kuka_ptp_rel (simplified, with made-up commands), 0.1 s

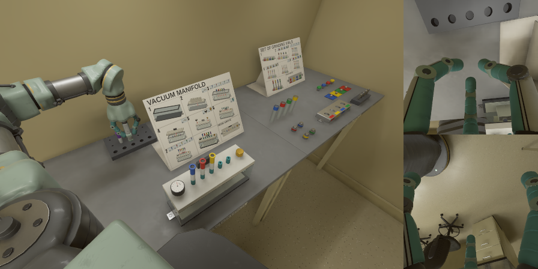R joints 163 66 -128 102 -122 152 -129, 333 -429 441, 0 0 -100, 14 -99 0, 142, tips 0 -84 145, 73 42 146, -72 42 146. L joints 89 90 -92 97 -123 105 -25, 350 576 140, -1 -1 -100, 100 2 -1, 26, tips 0 21 147, 18 -11 147, -18 -11 146. Torso joints 420. Base. Head 35 42. Camera 92 49 611, 60 43 -68, 58 -82 0

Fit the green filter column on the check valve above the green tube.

L: PTP_REL {A1 -0.99, A2 -2.21, A3 -0.05, A4 -7.15, A5 1.27, A6 -1.33, A7 -4.36}
L: GRIP(26.2)
